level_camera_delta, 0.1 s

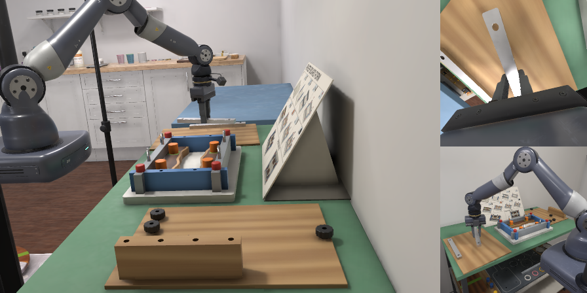R -72 306 1398, 0 100 0, -35 1 -94, 23. Base. Camera 379, -2 28 96, 100 7 0

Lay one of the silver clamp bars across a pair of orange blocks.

R495488449499497501477 B500500500
